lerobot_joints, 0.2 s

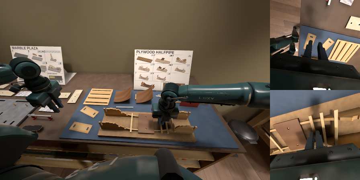R joints 91 20 -109 101 -92 71 70, 410 -39 919, 0 0 -100, 19 -98 0, 7. L joints 64 101 -68 122 93 -85 -57, 303 444 1013, 0 0 -100, 98 19 0, 18. Torso joints 448. Base. Head 15 41. Camera 111 21 1384, 73 19 -66, 25 -97 0
{"right_j1.pos": 91.4, "right_j2.pos": 20.0, "right_j3.pos": -109.3, "right_j4.pos": 101.0, "right_j5.pos": -92.2, "right_j6.pos": 71.2, "right_j7.pos": 70.0, "right_grip.pos": 6, "left_j1.pos": 64.2, "left_j2.pos": 100.6, "left_j3.pos": -67.8, "left_j4.pos": 121.6, "left_j5.pos": 92.5, "left_j6.pos": -84.9, "left_j7.pos": -57.3, "left_grip.pos": 16, "t1.pos": 448.2, "forward.pos": 0.0, "left.pos": 0.0, "turn_left.pos": 0.0, "pan.pos": 14.6, "tilt.pos": 41.5}

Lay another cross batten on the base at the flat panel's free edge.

{"right_j1.pos": 90.9, "right_j2.pos": 20.0, "right_j3.pos": -109.6, "right_j4.pos": 100.8, "right_j5.pos": -92.7, "right_j6.pos": 70.7, "right_j7.pos": 69.9, "right_grip.pos": 0, "left_j1.pos": 64.2, "left_j2.pos": 100.6, "left_j3.pos": -67.8, "left_j4.pos": 121.6, "left_j5.pos": 92.5, "left_j6.pos": -84.9, "left_j7.pos": -57.2, "left_grip.pos": 16, "t1.pos": 448.2, "forward.pos": -0.2, "left.pos": 0.0, "turn_left.pos": 0.0, "pan.pos": 14.6, "tilt.pos": 41.5}
